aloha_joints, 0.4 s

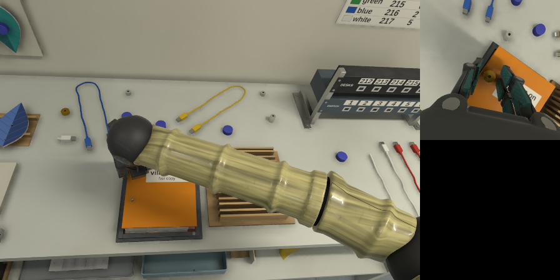R joints 88 10 82 115 68 69 50, 538 262 882, 18 31 -93, 86 -52 0, 40. Torso joints 639. Camera 306 -67 1522, 53 29 -80, 60 -79 11
[1.531, 0.176, 1.424, 2.008, 1.190, 1.204, 0.881, 0.35, 0.639]

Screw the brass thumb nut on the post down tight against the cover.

[1.571, 0.078, 1.416, 1.857, 1.465, 1.360, 0.762, 0.35, 0.639]
